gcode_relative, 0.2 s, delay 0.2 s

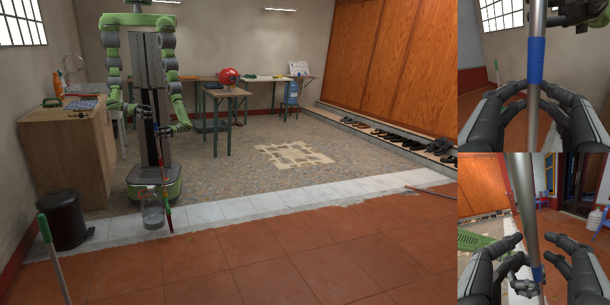R 498 147 926, 8 98 -20, 99 -10 -10, 34, tips 19 -25 147, 18 25 147, -18 25 147, -18 -25 147. L 495 164 785, 71 -71 0, -71 -71 0, 13, tips 18 15 146, 18 -14 146, -18 -15 145, -18 14 145. Base. Camera 2139 560 1347, -92 5 -39, 4 100 2

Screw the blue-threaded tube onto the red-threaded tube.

T1 G91 G1 X0.6 Y1.1 Z-5.8 A3.1 B-1.3 C1.0 S34.5
T2 G91 G1 X0.4 Y0.1 Z-0.2 A0.0 B0.0 C0.0 S0.6
